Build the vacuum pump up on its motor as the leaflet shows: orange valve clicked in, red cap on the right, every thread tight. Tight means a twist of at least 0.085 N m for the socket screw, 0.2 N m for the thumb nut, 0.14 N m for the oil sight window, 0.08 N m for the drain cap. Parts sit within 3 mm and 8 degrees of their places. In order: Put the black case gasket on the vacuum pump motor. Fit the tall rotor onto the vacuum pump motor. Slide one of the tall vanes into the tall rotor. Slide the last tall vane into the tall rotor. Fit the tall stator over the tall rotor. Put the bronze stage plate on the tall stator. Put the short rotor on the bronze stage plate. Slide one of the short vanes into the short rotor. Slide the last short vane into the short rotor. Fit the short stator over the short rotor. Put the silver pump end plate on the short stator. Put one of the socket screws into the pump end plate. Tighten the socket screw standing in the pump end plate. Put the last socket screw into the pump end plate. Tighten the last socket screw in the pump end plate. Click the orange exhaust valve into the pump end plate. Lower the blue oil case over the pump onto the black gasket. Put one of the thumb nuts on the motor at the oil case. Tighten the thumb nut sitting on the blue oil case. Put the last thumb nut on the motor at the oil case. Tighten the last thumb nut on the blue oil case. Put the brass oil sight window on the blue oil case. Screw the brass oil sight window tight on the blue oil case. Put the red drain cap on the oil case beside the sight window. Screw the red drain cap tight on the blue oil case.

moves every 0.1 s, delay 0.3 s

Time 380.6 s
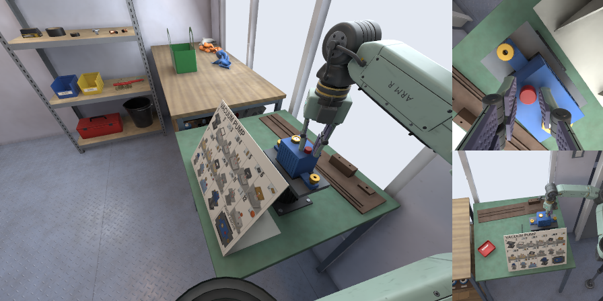C542 R557579344500600500402500521025e583546262 E500542

R500500500500446500500e500499500
R500501500500444500500e500500500
R500500500500442500500e499496497
R500500500500441500500e500502501
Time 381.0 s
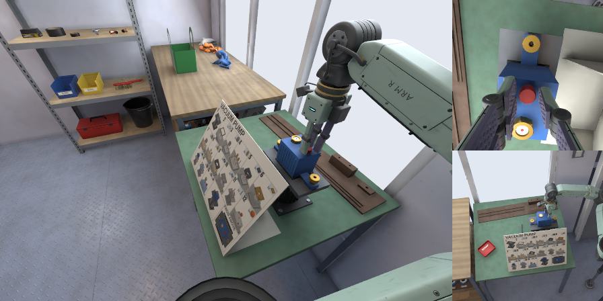C542 R557579344500600500417500445025e583546262 E500542

R501500500500440500500e499497500
R500500501500442500474
R500499500500464500500e501503502
R500500500500485500500
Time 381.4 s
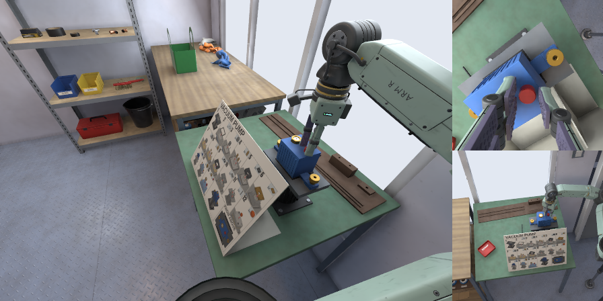C542 R557579344500600500483500401025e583546262 E500542

hold
hold
hold
R500500501500504500500
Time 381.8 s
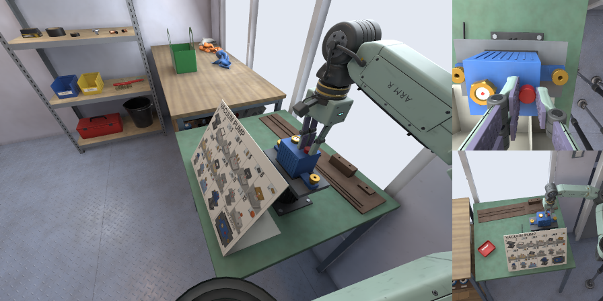C542 R557579344500600500538500407018e583547263 E500542

R500500501500525500500
R500500501500548500500
R500500501500559500500
R500500501501561500500e497491495
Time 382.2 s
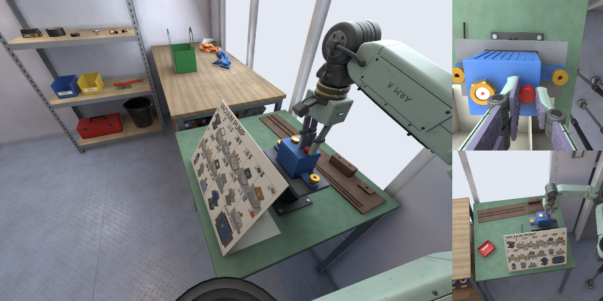C542 R557579344500600500536500407017e583546263 E500542

R500500501501564500500e499497498
R500500501500563500500e500500500
R500500501500563500500e500499500
R500500501500563499500e500500500
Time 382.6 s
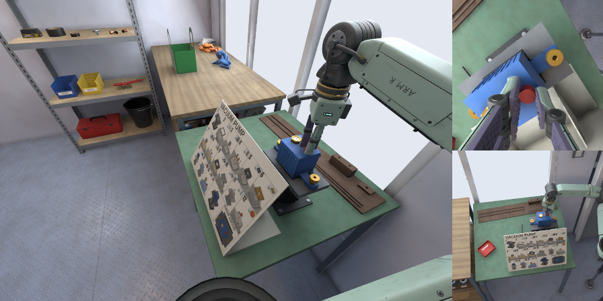C542 R557579344500600500462500407017e582541260 E500542

R500500501500563500500e501503501
R500500501500563500500e500500499
R500500501500563500500e500500500
R500500501500563499500e499497498
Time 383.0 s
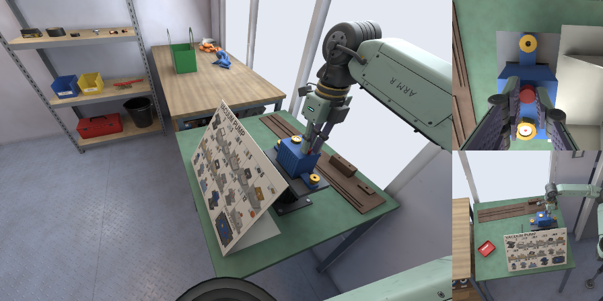C542 R556580344500600500404500471017e582541260 E500542

R500500501500563499500e500501501
R500500501500561500500e500500500
R500500501500563500500e500500500
R500500501500562500500e501502501
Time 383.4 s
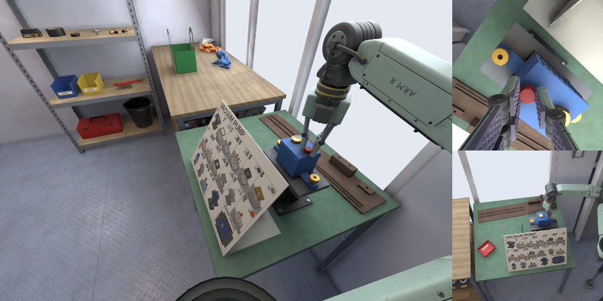C542 R556580344500600500418500558017e581541260 E500542

R500500501500562499500e500500500
R500500501500562500500e499497499
R500500501500562500500e498496498
R500500501500557500500e499499500
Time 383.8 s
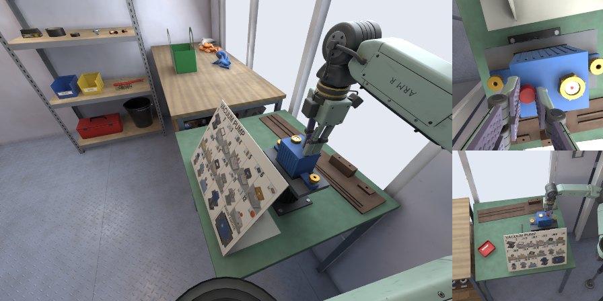C542 R557580344500600500493500600017e582541260 E500542

R500500501500537500500
R500500501500515500510
R500500501500503500508
hold
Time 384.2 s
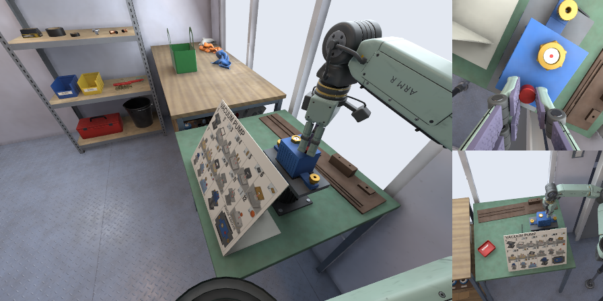C542 R557579344500600500572500570017e581540260 E500542

hold
hold
hold
R500500499500476500500
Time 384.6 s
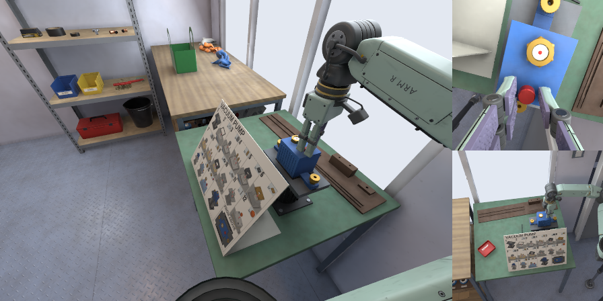C542 R557579344500600500581500559025e581539260 E500542

R500500499500452500500e508520506
R500500499500441500500
R500500500500441500500e502506503
R500500499500440500500
R500500499500439500500e499497499
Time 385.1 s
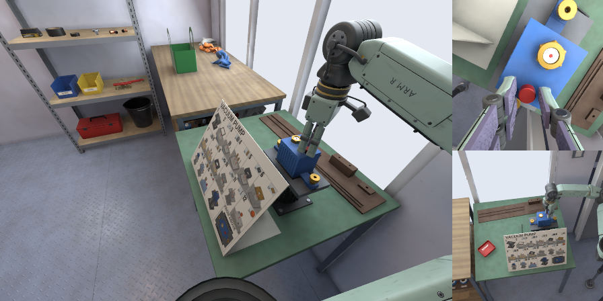C542 R557579344500600500557500582025e582543261 E500542

R500501500500439500500e500501500
R501500499500441500500e499497498
R500499499500439500500e501502500
R500499500500440500500e500498499
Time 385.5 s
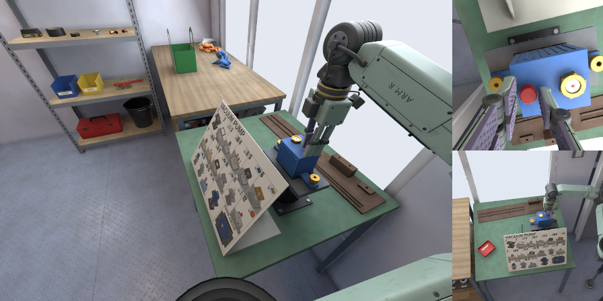C542 R556580344500600500475500597025e583546262 E500542

R500500500500441500500e501503501
R500500500500441500500e500500499
R500500500500440500500e500501501
R500500500500440500500e499497499
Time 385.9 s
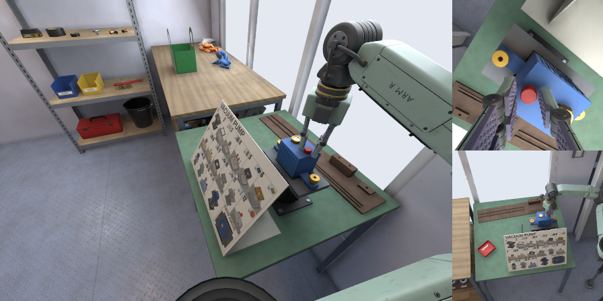C542 R557580344500600500410500544025e583546262 E500542

R500500500500441500500e500501501
R500500500500440500500e499497499
R500500500500440500500e500501501
R500500500500440500500e500499499
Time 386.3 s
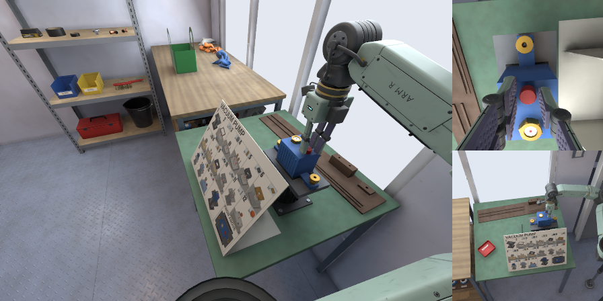C542 R557579344500600500407500462025e583546262 E500542

R500500500500440500500e501502501
R500500500500441500500e499497500
R500500500500441500500e500501501
R500500500500440500500e499498500
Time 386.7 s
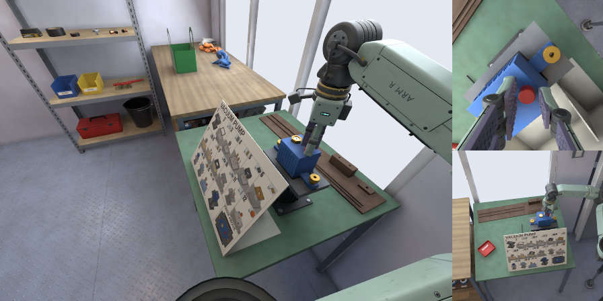C542 R557579344500600500470500405025e583546262 E500542

R500500500500440500500e500501502
R500500500500440500500e499498500
R500500501500440500500
R501500501500442500474e503511506
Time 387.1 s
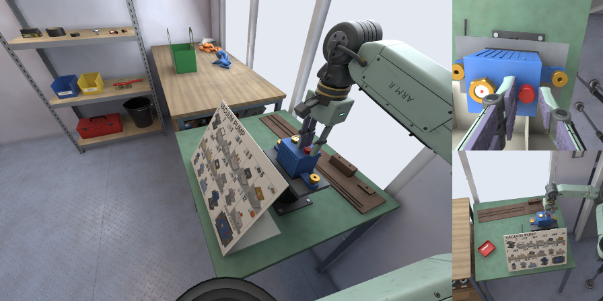C542 R557579344500600500552500414025e583546262 E500542

R500500501500462500500
hold
hold
hold
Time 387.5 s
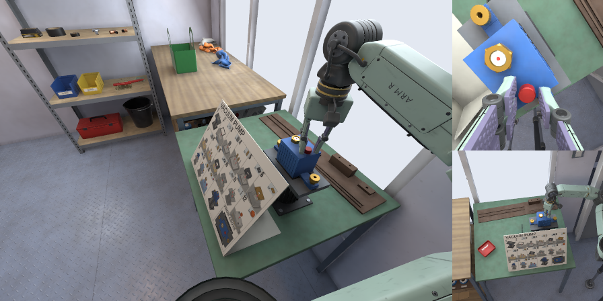C542 R557579344500600500599500483024e584548263 E500542

hold
hold
hold
R500500499500524500500
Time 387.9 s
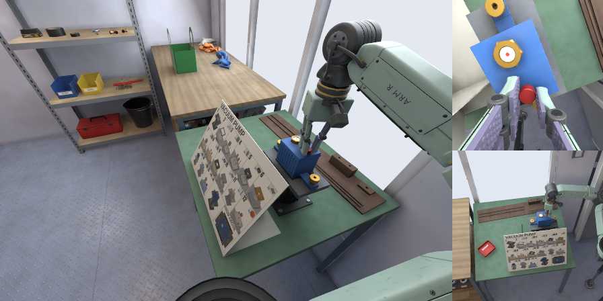C542 R557579344500600500600500495018e584549263 E500542

R500500499500549500500
R500500499500562500500
R500500499500561500500
R500500499500562500500e496489496
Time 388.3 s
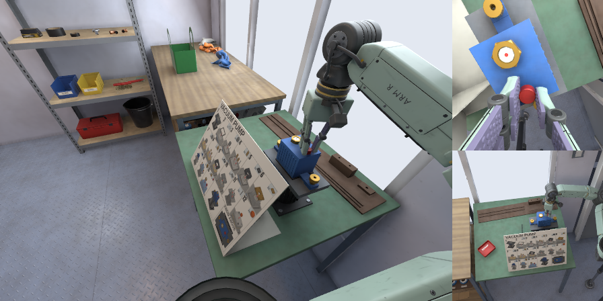C542 R557579344500600500599500483017e584548263 E500542

R500500499499563500500e497493498
R499500500500563500500e499499500
R499500500500562500500e499498500
R499500500500563500500e500500500
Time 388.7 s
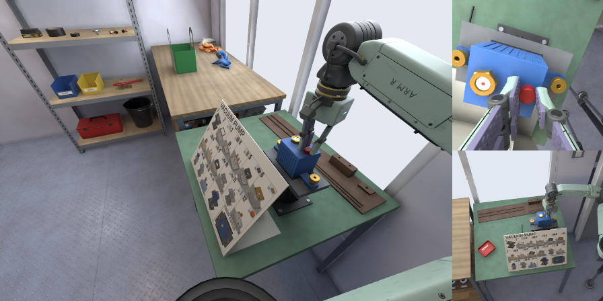C542 R557580344500600500550500414017e582541260 E500542

R499500500500563500500e501502501
R500500500500562500500e500500500
R500500501500562500500e500501501
R500500501500562500500e499498500
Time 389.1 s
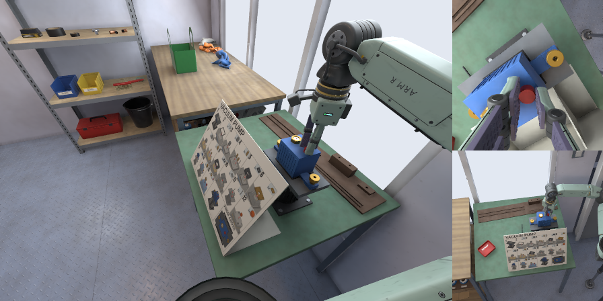C542 R557579344500600500463500407017e581540260 E500542

R500500501500563500500e501502501
R500500501500562500500e500499500
R500500501500562500500e501502500
R500500501500562500500e500500500
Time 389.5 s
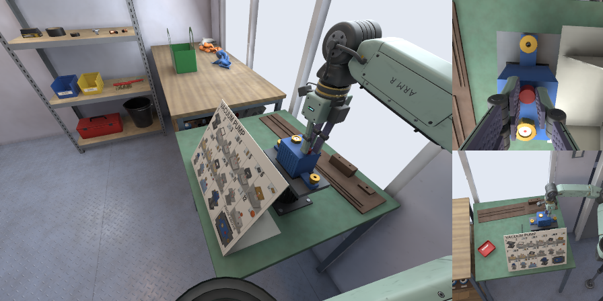C542 R556579344500600500404500471017e581541260 E500542

R501500501500563500500e500500500
R501500501500563500500e500499499
R501500501500559500500e500501500
R501500501500539500500
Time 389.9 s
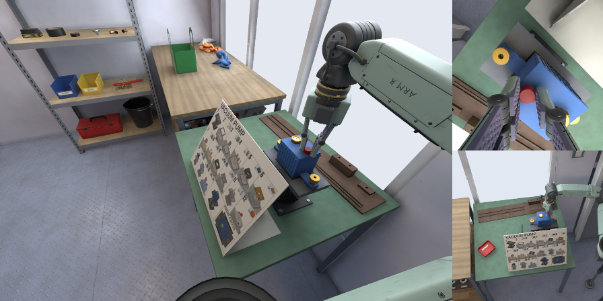C542 R556580344500600500416500555017e582541260 E500542

R501500500500515500500
hold
hold
hold
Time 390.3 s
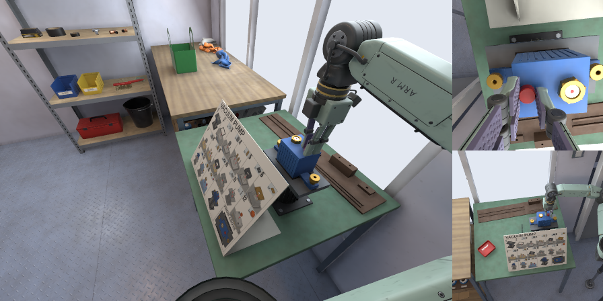C542 R556579344499600500477500597017e582541260 E500542

hold
hold
R501500500
hold
hold
R501500500500502499510
R501500500500502499508
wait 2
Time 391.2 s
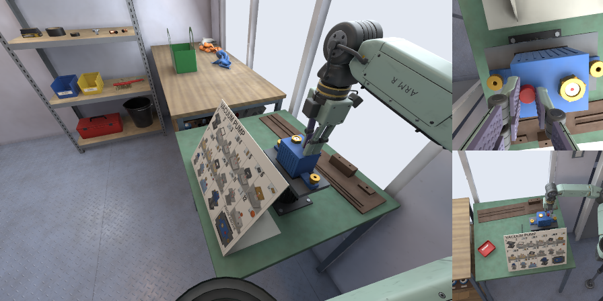C542 R557579344499600500479500598017e582541260 E500542

hold
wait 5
R499488500
R498477498e499498504
R494472491e501502502
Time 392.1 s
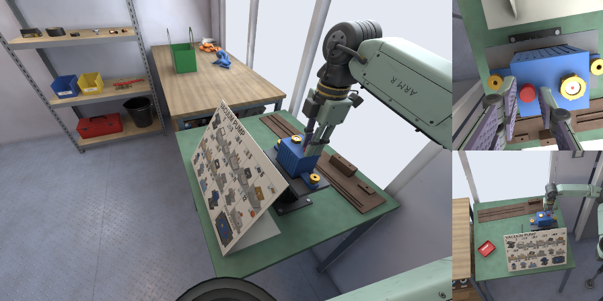C542 R557579344500600500480500598025e581540260 E500542

R490474482500500501540e501500495
R484476472500500500540e502500488
R480477465500500500540e502499484
R482482468499500500540e501497485
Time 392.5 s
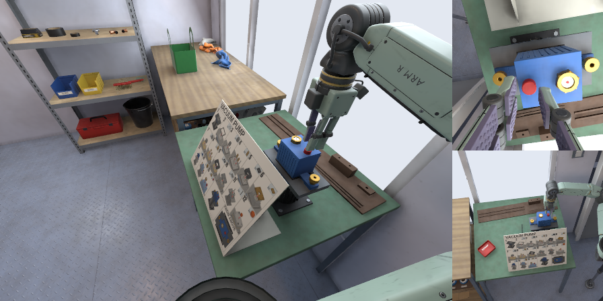C542 R556572343500600500480500598025e581540261 E500542

R487487476499500500540e501500491
R492492487499500500540e501502498
R497498495499500501540
R500500499499499501540
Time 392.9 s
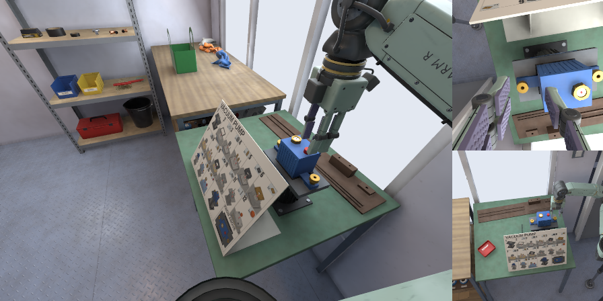C542 R549563330500600501480499598044e582539254 E500542

R500501500499499501540
R500500500500500500540
hold
hold
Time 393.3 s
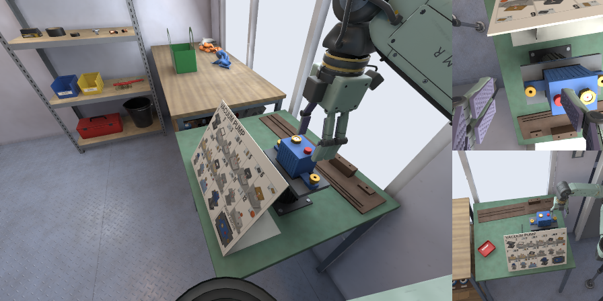C542 R547561327500600500480500598080e582540254 E500542

hold
hold
hold
hold
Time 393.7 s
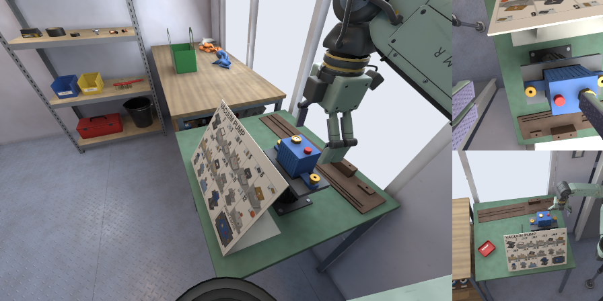C542 R547561327500600500480500598115e582540254 E500542

hold
hold
hold
hold
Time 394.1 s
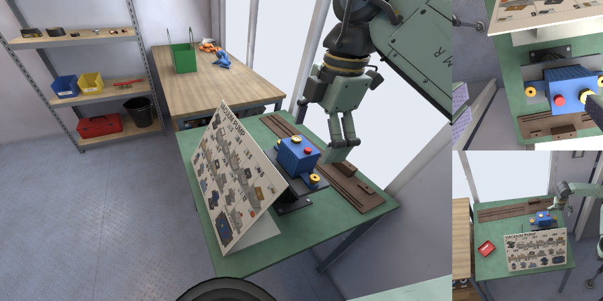C542 R547561327500600500480500598120e582540254 E500542

hold
hold
hold
hold
